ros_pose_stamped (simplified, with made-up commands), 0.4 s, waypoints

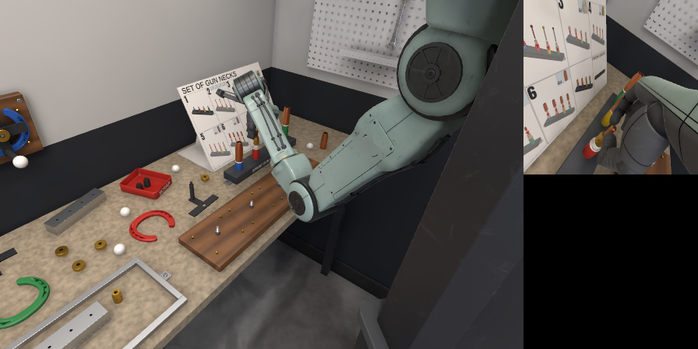R 680 170 124, 13 4 -99, 80 -60 7, 7, tips 22 38 128, 24 75 131, 8 52 89, -14 49 80. Base. Camera -289 299 644, 81 -13 -57, -12 -99 5
pose: {position: {x: 0.6803, y: 0.1703, z: 0.1245}, orientation: {x: 0.892, y: 0.446, z: 0.067, w: 0.008}}
gripper: {position: 0.0067}
thumb: {thumb_x: 0.0224, thumb_y: 0.0378, thumb_z: 0.1284}
index: {index_x: 0.0239, index_y: 0.0751, index_z: 0.1309}
middle: {middle_x: 0.0078, middle_y: 0.0522, middle_z: 0.0895}
ring: {ring_x: -0.0135, ring_y: 0.0485, ring_z: 0.0797}
base: {forward: 0.0000, left: 0.0000, turn_left: 0.000}

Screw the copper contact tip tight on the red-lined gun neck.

pose: {position: {x: 0.6806, y: 0.1697, z: 0.1248}, orientation: {x: 0.805, y: 0.594, z: 0.003, w: 0.000}}
gripper: {position: 0.0065}
thumb: {thumb_x: 0.0225, thumb_y: 0.0377, thumb_z: 0.1284}
index: {index_x: 0.0235, index_y: 0.0756, index_z: 0.1307}
middle: {middle_x: 0.0083, middle_y: 0.0523, middle_z: 0.0898}
ring: {ring_x: -0.0135, ring_y: 0.0485, ring_z: 0.0792}
